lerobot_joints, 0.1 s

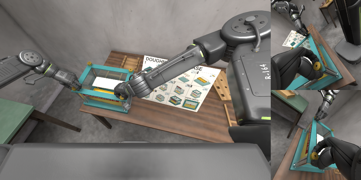R joints 101 17 -118 126 42 -47 77, 360 70 205, 0 1 -100, 56 83 0, 17, tips 8 24 104, 21 52 104, 6 55 105, -8 34 48, -18 34 44. L joints 64 77 -75 99 120 -73 -84, 416 333 204, 0 0 -100, 10 99 0, 31, tips 13 -18 104, 20 -61 106, 5 -61 105, -8 -34 55, -18 -33 50. Torso joints 792. Base. Head 0 58. Camera 122 3 667, 52 0 -85, 0 -100 0
{"right_j1.pos": 100.7, "right_j2.pos": 17.0, "right_j3.pos": -118.4, "right_j4.pos": 126.3, "right_j5.pos": 42.1, "right_j6.pos": -46.8, "right_j7.pos": 77.2, "right_grip.pos": 21, "right_thumb_x.pos": 8.4, "right_thumb_y.pos": 23.8, "right_thumb_z.pos": 103.8, "right_index_x.pos": 20.6, "right_index_y.pos": 51.9, "right_index_z.pos": 104.3, "right_middle_x.pos": 6.4, "right_middle_y.pos": 54.7, "right_middle_z.pos": 105.4, "right_ring_x.pos": -8.2, "right_ring_y.pos": 34.3, "right_ring_z.pos": 48.0, "right_little_x.pos": -18.2, "right_little_y.pos": 34.4, "right_little_z.pos": 43.6, "left_j1.pos": 63.7, "left_j2.pos": 77.1, "left_j3.pos": -75.2, "left_j4.pos": 98.5, "left_j5.pos": 119.9, "left_j6.pos": -72.9, "left_j7.pos": -83.5, "left_grip.pos": 38, "left_thumb_x.pos": 12.7, "left_thumb_y.pos": -17.8, "left_thumb_z.pos": 104.3, "left_index_x.pos": 19.5, "left_index_y.pos": -61.3, "left_index_z.pos": 105.6, "left_middle_x.pos": 4.9, "left_middle_y.pos": -60.7, "left_middle_z.pos": 105.1, "left_ring_x.pos": -8.4, "left_ring_y.pos": -33.6, "left_ring_z.pos": 55.5, "left_little_x.pos": -18.0, "left_little_y.pos": -32.8, "left_little_z.pos": 49.6, "t1.pos": 792.0, "forward.pos": 0.0, "left.pos": 0.0, "turn_left.pos": 0.0, "pan.pos": 0.0, "tilt.pos": 58.3}

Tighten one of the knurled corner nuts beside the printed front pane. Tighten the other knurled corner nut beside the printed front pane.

{"right_j1.pos": 98.9, "right_j2.pos": 16.2, "right_j3.pos": -116.5, "right_j4.pos": 127.4, "right_j5.pos": 40.7, "right_j6.pos": -54.4, "right_j7.pos": 84.2, "right_grip.pos": 1, "right_thumb_x.pos": 17.3, "right_thumb_y.pos": 50.7, "right_thumb_z.pos": 92.9, "right_index_x.pos": 18.5, "right_index_y.pos": 41.8, "right_index_z.pos": 100.4, "right_middle_x.pos": 4.2, "right_middle_y.pos": 37.7, "right_middle_z.pos": 97.4, "right_ring_x.pos": -8.3, "right_ring_y.pos": 34.4, "right_ring_z.pos": 47.7, "right_little_x.pos": -18.0, "right_little_y.pos": 34.4, "right_little_z.pos": 43.7, "left_j1.pos": 63.7, "left_j2.pos": 77.0, "left_j3.pos": -75.2, "left_j4.pos": 98.5, "left_j5.pos": 119.9, "left_j6.pos": -72.9, "left_j7.pos": -83.5, "left_grip.pos": 38, "left_thumb_x.pos": 13.2, "left_thumb_y.pos": -17.1, "left_thumb_z.pos": 104.3, "left_index_x.pos": 19.6, "left_index_y.pos": -61.2, "left_index_z.pos": 105.6, "left_middle_x.pos": 4.9, "left_middle_y.pos": -60.6, "left_middle_z.pos": 105.2, "left_ring_x.pos": -8.5, "left_ring_y.pos": -33.5, "left_ring_z.pos": 54.9, "left_little_x.pos": -18.2, "left_little_y.pos": -33.3, "left_little_z.pos": 49.3, "t1.pos": 792.1, "forward.pos": 0.1, "left.pos": -0.1, "turn_left.pos": 0.0, "pan.pos": 0.0, "tilt.pos": 58.3}
